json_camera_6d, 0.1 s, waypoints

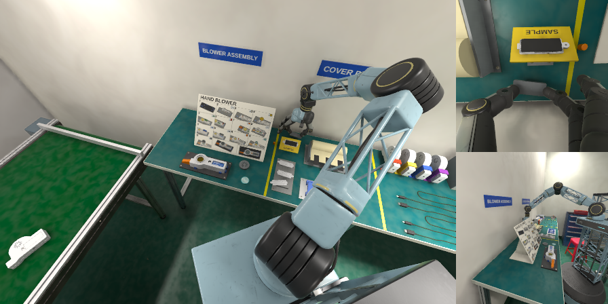R 405 -118 1169, -1 62 79, -93 -30 22, 45, tips 0 -37 175, 30 94 176, 0 32 177, -30 96 176. Camera 1716, 0 -62 -78
{"arm": {"position": [0.405, -0.118, 1.169], "rotation": [-0.371, 0.731, -0.573, -0.929, -0.296, 0.225], "gripper": 0.045, "thumb": [0.000, -0.037, 0.175], "index": [0.030, 0.094, 0.176], "middle": [0.000, 0.032, 0.177], "ring": [-0.030, 0.096, 0.176]}}

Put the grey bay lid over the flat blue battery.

{"arm": {"position": [0.404, -0.128, 1.143], "rotation": [-0.292, 0.759, -0.582, -0.956, -0.226, 0.185], "gripper": 0.031, "thumb": [0.000, -0.032, 0.174], "index": [0.030, 0.096, 0.176], "middle": [0.000, 0.023, 0.175], "ring": [-0.030, 0.094, 0.176]}}
